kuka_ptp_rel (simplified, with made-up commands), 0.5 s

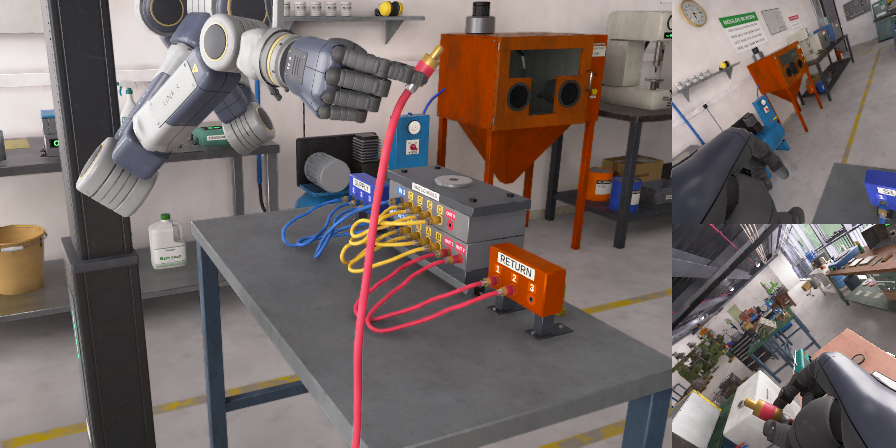R joints -10 -39 104 129 41 -48 91, 132 -622 1379, 83 -51 -21, -52 -85 0, 5, tips 20 32 125, 19 59 126, 7 45 63, -10 43 56, -22 42 51. L joints -5 35 64 116 5 -84 -25, 448 471 1240, 42 1 -91, -72 -61 -34, 19, tips 15 -23 124, 15 -71 126, 7 -44 74, -10 -41 66, -22 -39 59. Torso joints 830. Base. Camera -255 -1199 1445, 44 84 -31, 89 -46 0

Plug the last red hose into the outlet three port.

R: PTP_REL {A1 -0.78, A2 -0.73, A3 1.01, A4 0.19, A5 0.17, A6 -0.59, A7 0.81}
R: GRIP(0.0)
L: PTP_REL {A1 0.37, A2 0.64, A3 -0.44, A4 0.36, A5 -0.50, A6 -0.82, A7 -0.02}
L: GRIP(19.6)
SET_torso({t1 -1.8})
